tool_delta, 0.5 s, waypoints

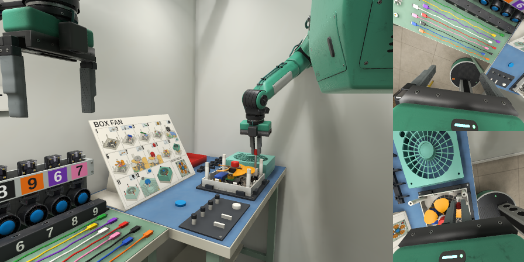R 239 200 937, 12 97 20, 87 0 -50, 12. L -204 13 359, 0 100 0, 30 0 96, 110. Base. Camera 336, 0 13 99, 100 -1 0

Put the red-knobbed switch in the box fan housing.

R497499512499500502488 L500500500500500500500 B500500500
